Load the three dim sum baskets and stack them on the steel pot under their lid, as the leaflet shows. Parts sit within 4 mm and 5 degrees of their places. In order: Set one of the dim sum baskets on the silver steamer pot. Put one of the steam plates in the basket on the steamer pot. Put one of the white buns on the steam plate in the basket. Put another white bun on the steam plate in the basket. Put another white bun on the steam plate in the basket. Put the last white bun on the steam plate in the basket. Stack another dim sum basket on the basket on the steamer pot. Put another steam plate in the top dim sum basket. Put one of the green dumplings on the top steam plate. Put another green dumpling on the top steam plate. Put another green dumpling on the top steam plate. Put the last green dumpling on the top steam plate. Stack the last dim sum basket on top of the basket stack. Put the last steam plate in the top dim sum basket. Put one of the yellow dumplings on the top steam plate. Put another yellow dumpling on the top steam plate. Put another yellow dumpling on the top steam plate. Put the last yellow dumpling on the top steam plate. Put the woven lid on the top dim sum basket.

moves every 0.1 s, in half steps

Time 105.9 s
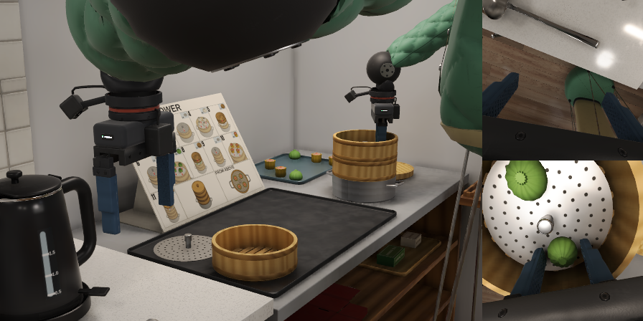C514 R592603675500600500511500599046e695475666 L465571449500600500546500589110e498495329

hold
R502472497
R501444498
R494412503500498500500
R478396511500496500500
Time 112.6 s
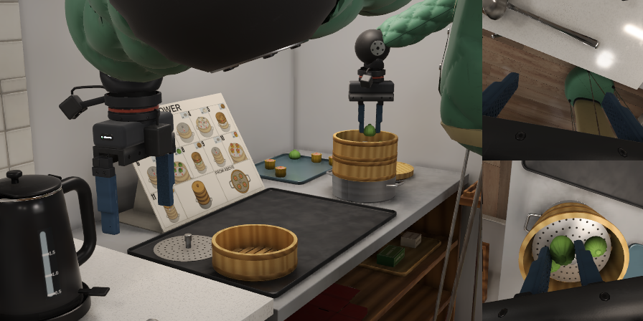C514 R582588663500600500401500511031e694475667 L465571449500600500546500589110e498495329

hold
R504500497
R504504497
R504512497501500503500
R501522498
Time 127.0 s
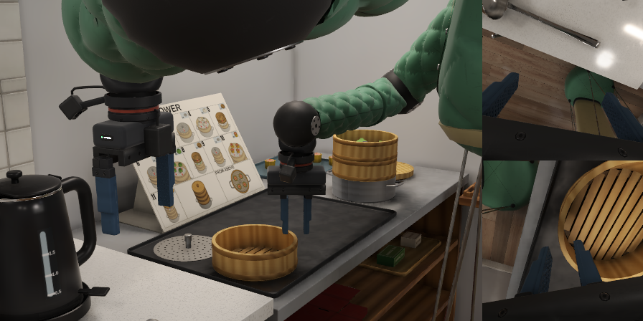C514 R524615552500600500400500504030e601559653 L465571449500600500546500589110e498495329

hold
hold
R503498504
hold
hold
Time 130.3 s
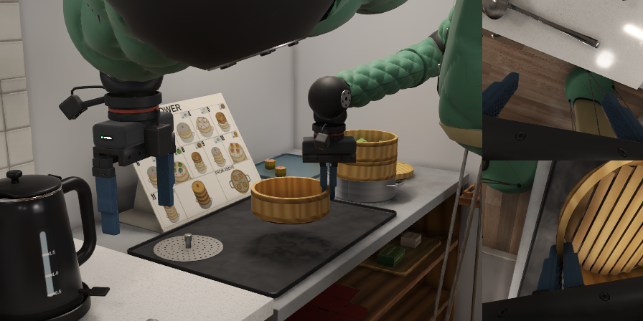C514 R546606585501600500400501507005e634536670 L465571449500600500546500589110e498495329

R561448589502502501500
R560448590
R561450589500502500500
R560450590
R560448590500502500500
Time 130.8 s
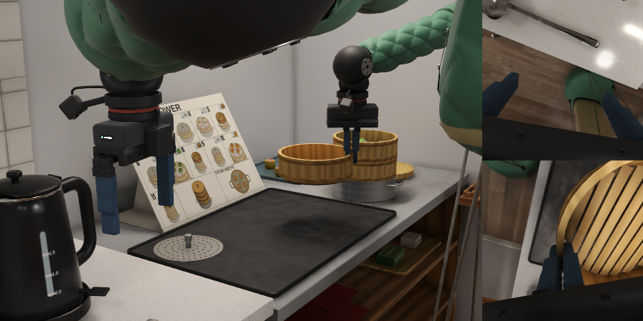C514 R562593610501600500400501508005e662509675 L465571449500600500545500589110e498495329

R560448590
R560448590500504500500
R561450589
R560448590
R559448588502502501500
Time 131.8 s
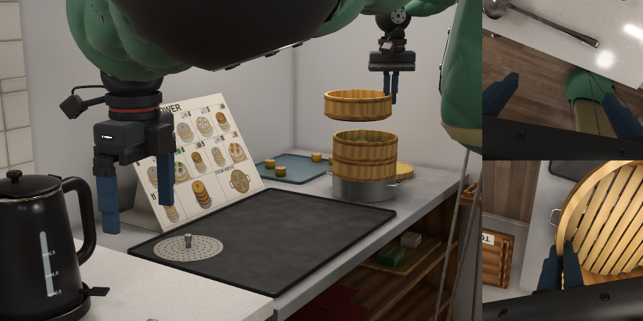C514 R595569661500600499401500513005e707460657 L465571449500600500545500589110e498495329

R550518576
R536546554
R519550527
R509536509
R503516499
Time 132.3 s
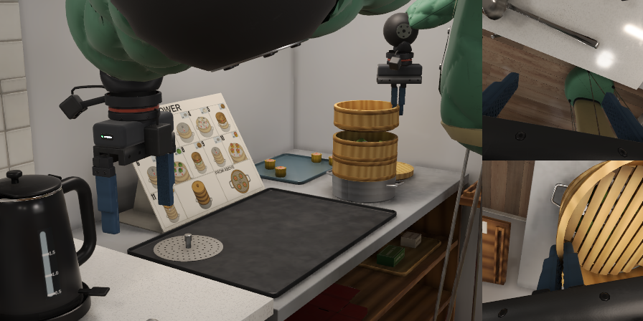C514 R602579672500600500401500514005e708458656 L465571450500600500546500589110e498495329

hold
hold
hold
hold
hold
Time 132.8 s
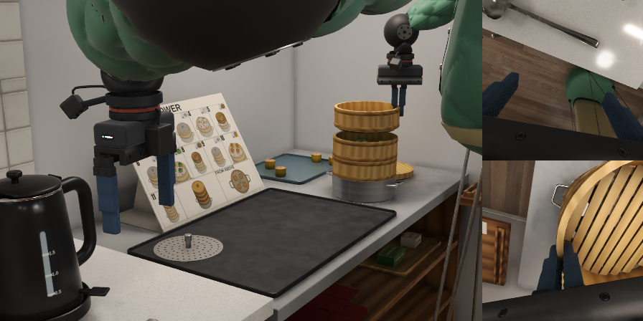C514 R602579671500600500401500514005e708458656 L465571449500600500546500589110e498495329

R499498497
hold
R500496496499500502500
hold
hold
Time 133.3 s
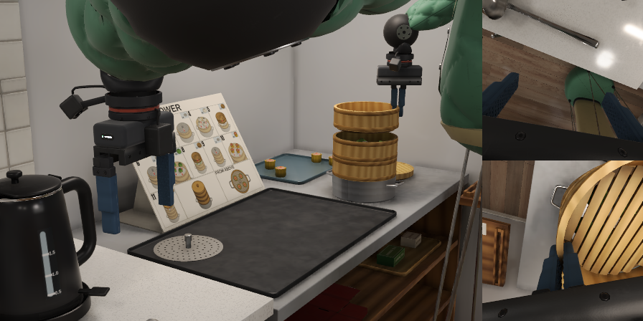C514 R601579671500600500401500514005e708458656 L465571449500600500546500589110e498495329

hold
R501502498
R499510497
R499516497500500500500
R501518498
R503516499
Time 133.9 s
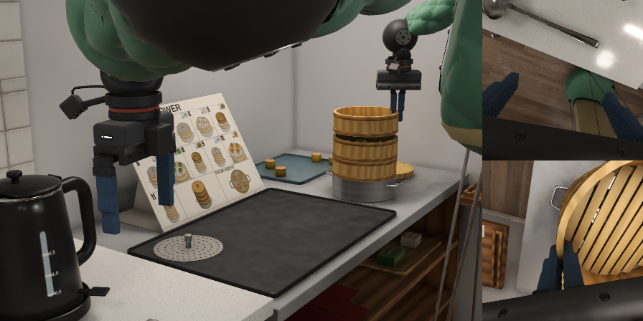C514 R601583671500600500401500514005e706460657 L465571449500600500546500589110e498495329

R502512497
R502508497
R502506497500500500500
hold
hold
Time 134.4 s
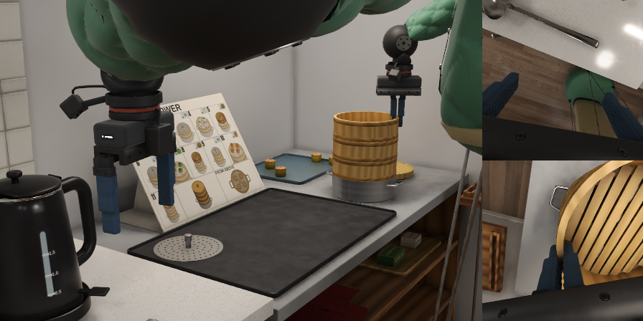C514 R601586671500600500401500514005e705461658 L465571449500600500546500589110e498495329

hold
R501498498500500500517
hold
hold
hold
R502492497
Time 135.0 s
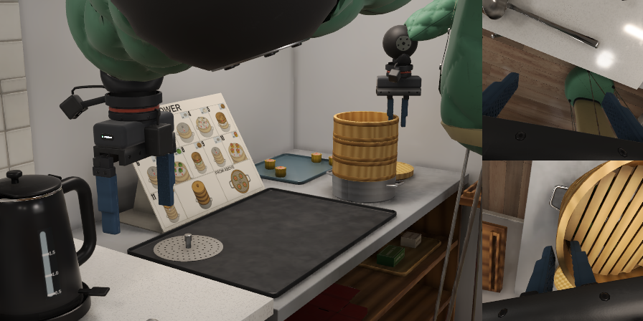C514 R601586671500600500401500514022e705461658 L465571449500600500546500589110e498495329

R502474497e507506495
R500448496e513494489
R493414492e519482483
R482398483501502498500
R448428462500504500500
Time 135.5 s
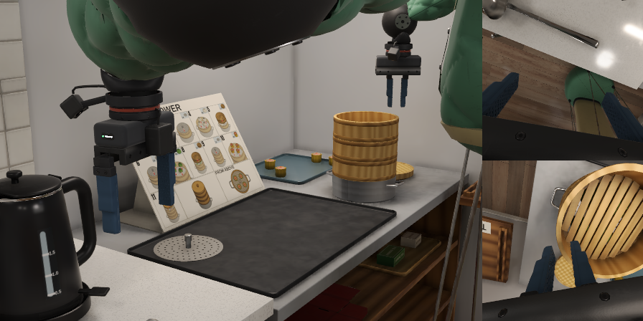C514 R599570670501600500401501514022e710457654 L466570449500600500545500589110e498495329

R417472440500506500500
R401510431500508500500
R398532429500508500500
R400540428500508500500
R403538428500508500510
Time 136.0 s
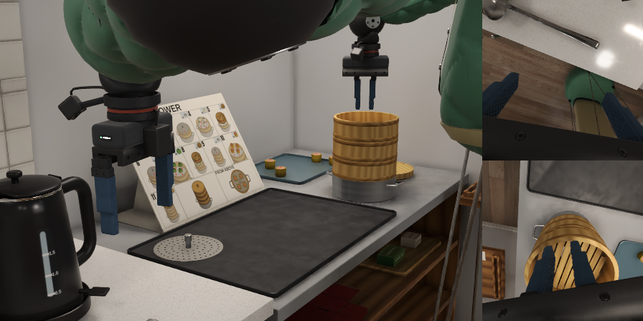C514 R574572652501600500402501521022e692476668 L465571449500600500546500589110e498496329

R407538425499506502500
R406536427499506502500
R406536427502508501500e381600530
R405538429502508501500
R400538429500508500500
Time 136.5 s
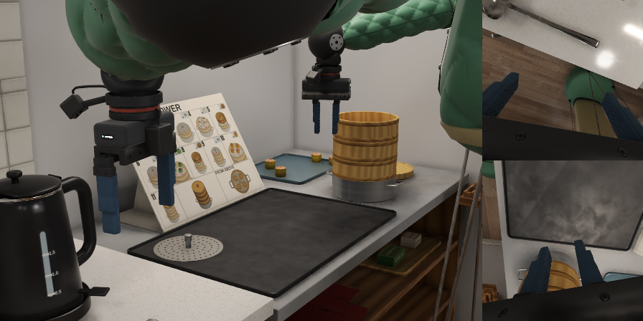C514 R547584632500600500404500528032e662503677 L465571449500600500546500589110e498495329

R402540429500506500500
R404538430500506500500
R405538429499508502500
R403538428501508503500
R405538429502508501500e374570471
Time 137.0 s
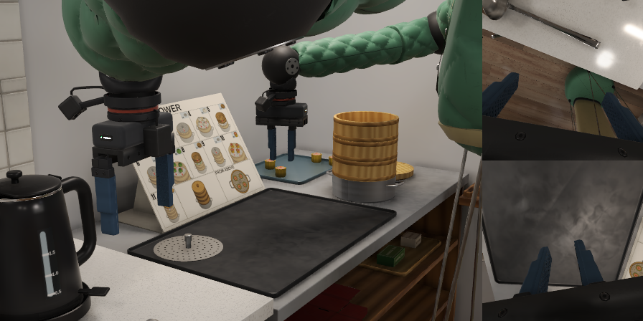C514 R519595613501600500406501535032e629527674 L465571449500600500546500589110e498495329

R405538429500508500500
R404536430499508502500
R405538431501506503500
R404538430502506501500
R405538431500508500500
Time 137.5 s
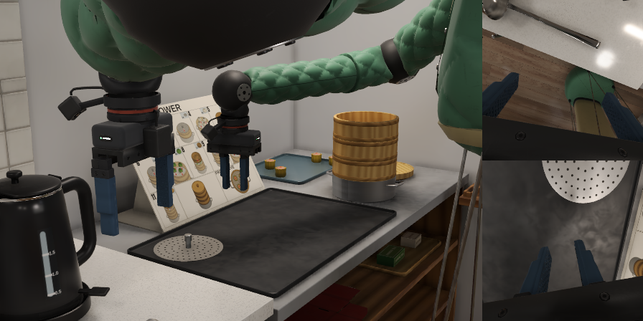C514 R492606594501600500409501541032e598543662 L465571449500600500545500589110e498495329

R406540434499508502500
R417544440501506503500e406536439
R428548449501506503500e417530443
R452544467
R477536483
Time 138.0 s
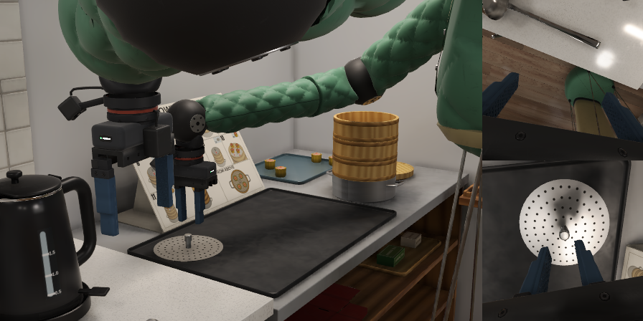C514 R470619578501600500411501547032e576553647 L465571449500600500546500589110e498495329

R497518498
hold
hold
hold
hold
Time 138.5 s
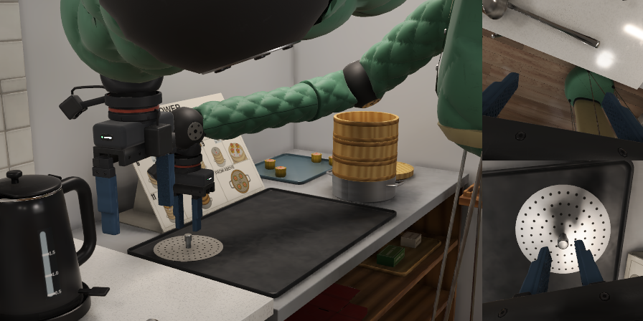C514 R469622578500600500411500546032e575554646 L465571449500600500546500589110e498495329

hold
hold
R505498503
hold
hold
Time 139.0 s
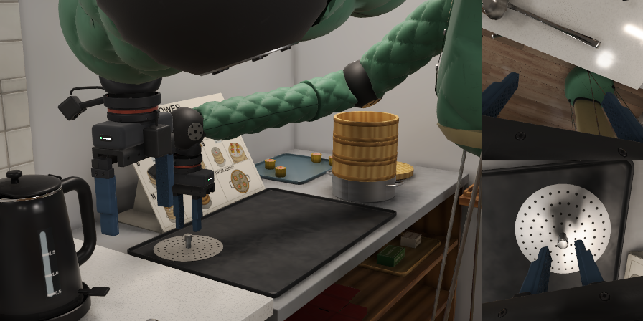C514 R469622578500600500411500546032e576554646 L465571449500600500545500589110e498495329

hold
hold
R501510498
R501522498
R501528498
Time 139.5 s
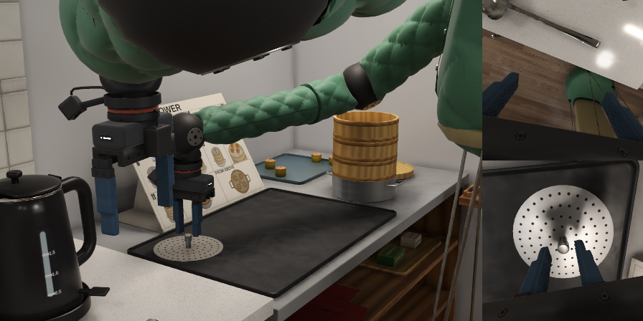C514 R469625578500600500411500546032e575555645 L465571449500600500546500589110e498495329

R502528501
R502522501
R500514500
hold
hold
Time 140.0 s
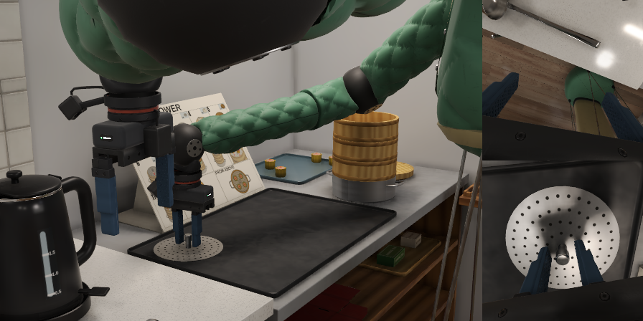C514 R469630577500600500411500546032e575557644 L465571449500600500546500589110e498495329

R503496499500500500468
hold
R503498502
hold
hold
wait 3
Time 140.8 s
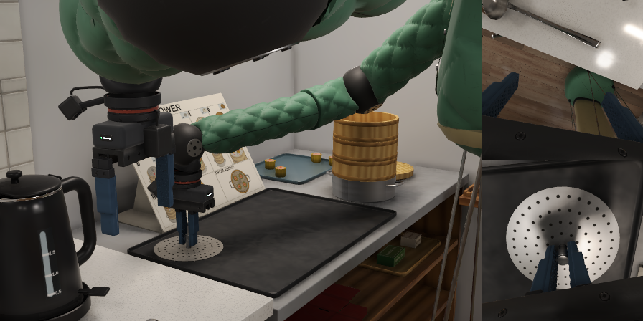C514 R469630578500600500411500546015e575557644 L465571449500600500546500589110e498495329

R515488510
R530478524500502500500
R550462542
R567450556
R579442567500502500500
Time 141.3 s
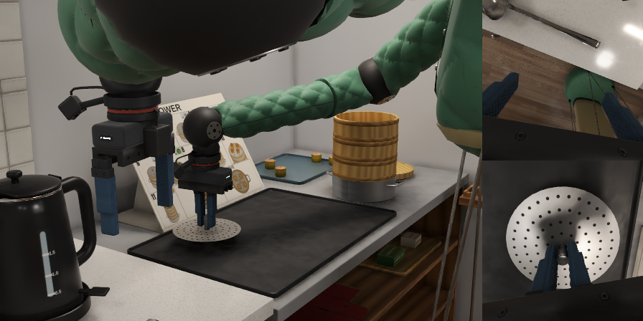C514 R481622588500600500412500547015e586553652 L465571449500600500546500589110e498495329

R582442566
R581440568500502500500
R581440568e576448549
R581440568498502499500
R580440570
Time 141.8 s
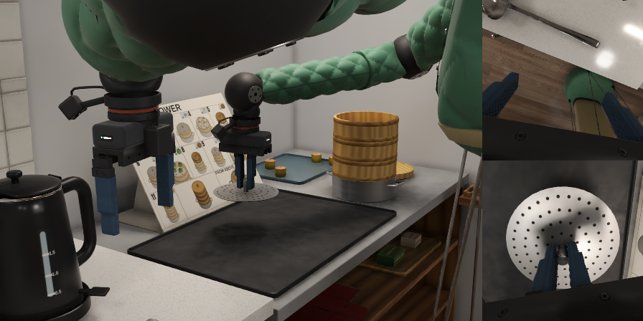C514 R502606606500600500413500549015e610539667 L465571449500600500546500589110e498495328

R583442569501502498500
R583442569501502498500
R583440569500502500500
R583440569
R583440569498502499500
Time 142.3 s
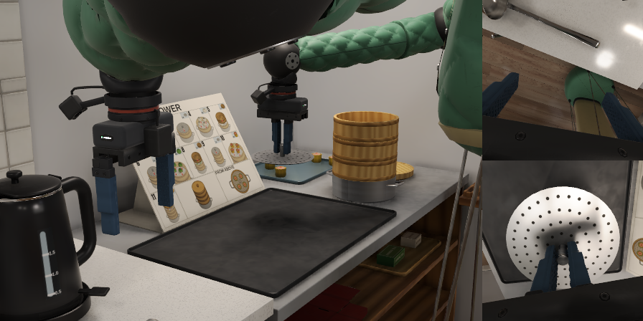C514 R525590625500600500414500550015e637522676 L465571449500600500546500589110e498495328

R581440568
R580440570500502500500
R583440569
R581442568501504498500
R580440565
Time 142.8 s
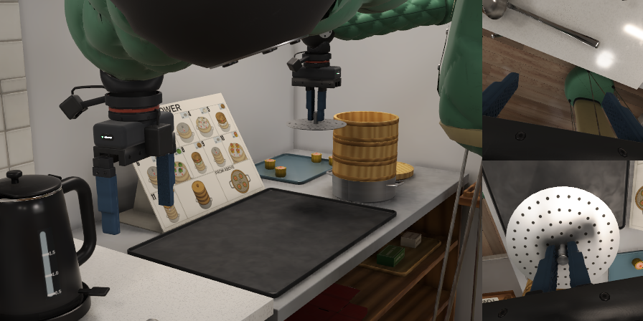C514 R547574644500600500415500552015e664501677 L465571449500600500545500589110e498495329

R581440568500502500500
R579442567
R582446566500502500500
R585452570
R588474572500502500500
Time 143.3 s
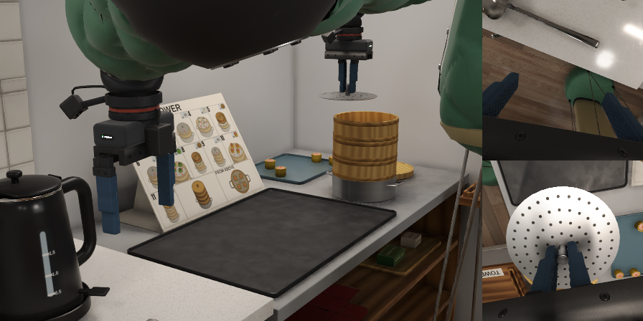C514 R569561663500600500416500554015e690477669 L465571449500600500546500589110e498495329

R585500570501502498500e554450468
R561536550501502498500e525482484
R540560531e501502498
R519558515
R506540506
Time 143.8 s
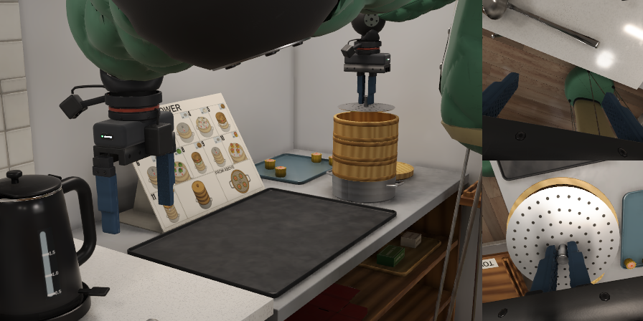C514 R581573674501600500416501555015e698470664 L465571449500600500545500589110e498495329

R503520499
hold
hold
hold
R502496497
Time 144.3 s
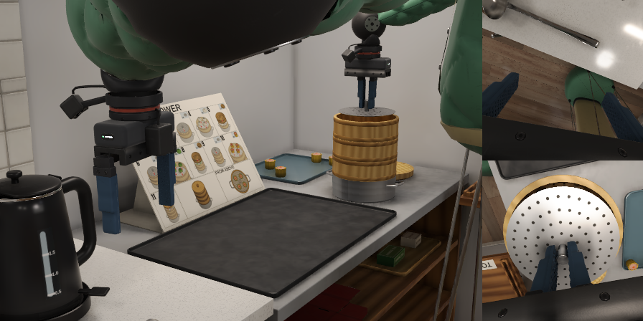C514 R582574674501600500416500555015e698470664 L466571449500600500546500589110e498495329

hold
R499498497
R498498495
hold
hold
hold
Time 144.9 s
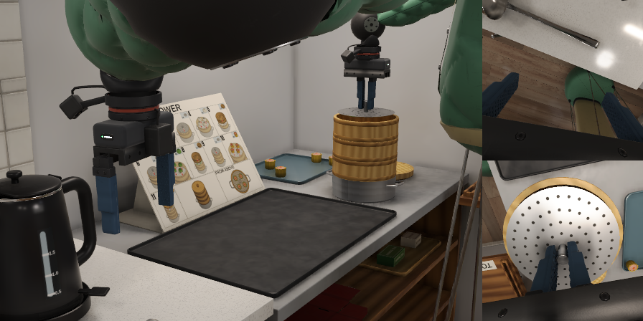C514 R581574674501600500416501555015e697470665 L465571449500600500546500589110e498495329

R503498499
R503502499
R501512498
R501522498
R502534497
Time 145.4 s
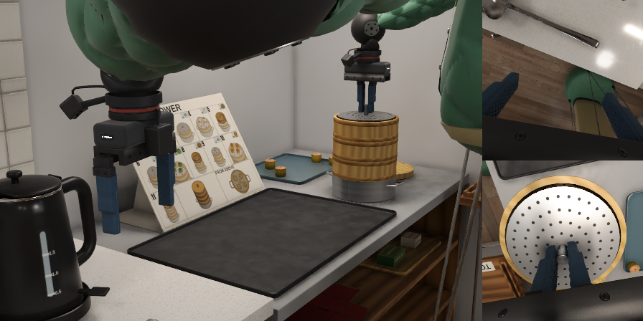C514 R581578674501600500416501555015e696471665 L465571449500600500545500589110e498495329

R502542497
R502540497
R501530498
R501520498
R502514497
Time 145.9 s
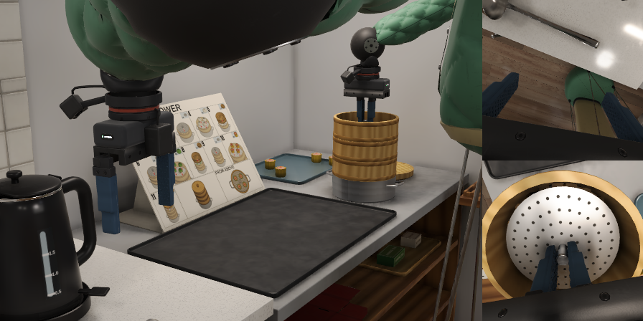C514 R581588674501600500416501555015e693475667 L465571449500600500546500589110e498495329

hold
hold
hold
hold
R501498498499500502513
hold
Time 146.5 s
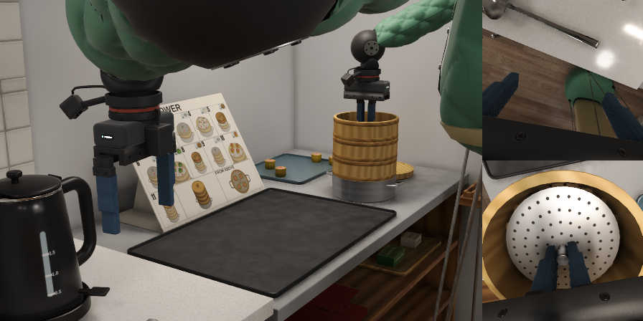C514 R581589674500600500416500555015e693475667 L465571449500600500546500589110e498495329

hold
hold
R502492497
R502472497
R498446499
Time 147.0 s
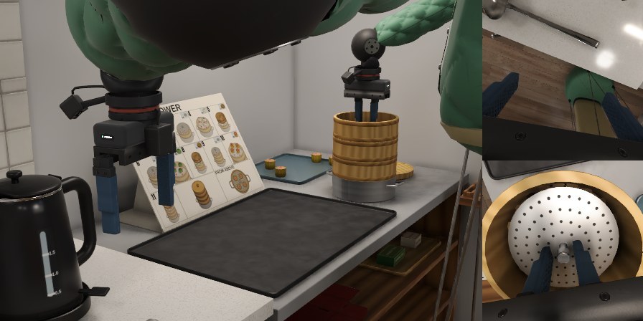C514 R581587674500600499416500555028e694474667 L465571449500600500546500589110e498495329

R493414505500504500500
R481396514500510500500
R451428539500524500500
R422474566500538500511
R406514578500542500500
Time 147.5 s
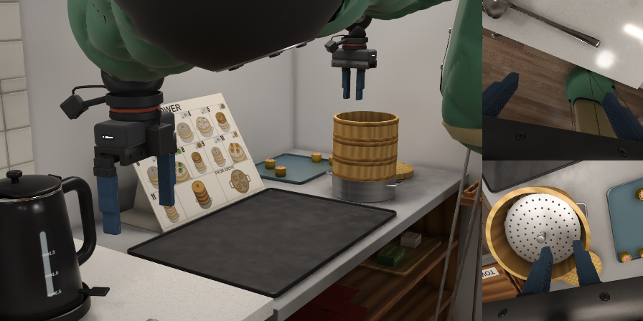C514 R571569682500600500427500568028e690476668 L466571449500600500545500589110e498495329

R404534582500544500500
R404540582502546501500
R408538579503544499500e397578530
R410536576502544501500
R408536575503544502500
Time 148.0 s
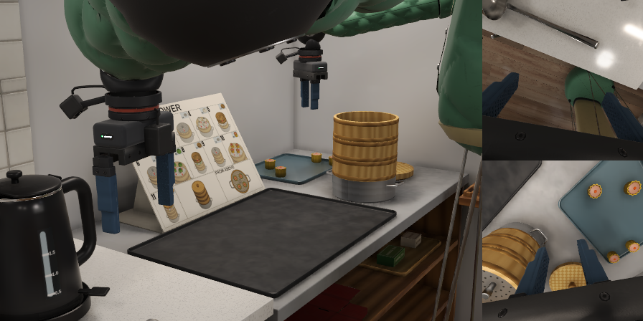C514 R544579705500600499461501592039e666497677 L465571450500600500546500589110e498495329

R416554570503540499500
R424574563503536499500
R450598541502524501500
R475618520502514501500e435558494
R494624506e450554491
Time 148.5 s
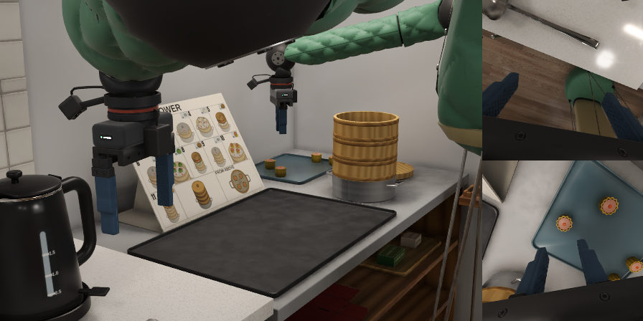C514 R527603719500600499488501599039e643514677 L465571449500600500546500589110e498495329

R502610501e458550488
R504586497
R502552497
R502524497502500501500
hold
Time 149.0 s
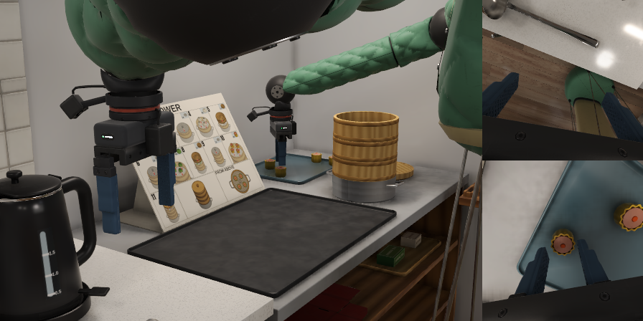C514 R527623719500600500488500599039e638522675 L465571449500600500546500589110e498495328

hold
R501496498
hold
hold
hold
R503496499
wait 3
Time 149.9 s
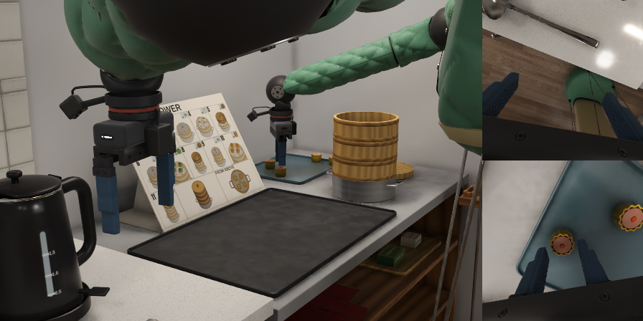C514 R528623720500600500488500599039e638522675 L465571449500600500546500589110e498495328

R502508497
R502520497
R502528497
R501530498
R501526498
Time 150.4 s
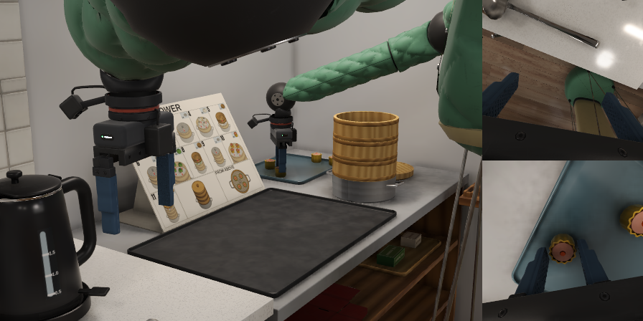C514 R528629719500600500488500599039e637525675 L465571449500600500546500589110e498495328

R501516498
hold
hold
R502496497500500500497
R501496498500500500496
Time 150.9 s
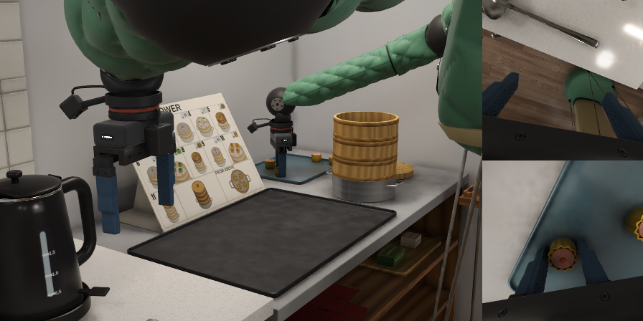C514 R528632719500600500488500599039e636526674 L465571449500600500546500589110e498495328

R501496498
R501496498500500500497
hold
R501496498500500500497
hold
